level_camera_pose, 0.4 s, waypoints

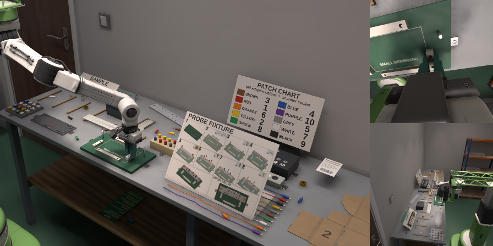R -210 1028 1546, 0 100 0, 81 0 -58, 15. Base. Camera 1079, 1 49 87, 100 -3 0
R447757637500600500581500442015 B500500500

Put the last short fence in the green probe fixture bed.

R447759637500600500581500442007
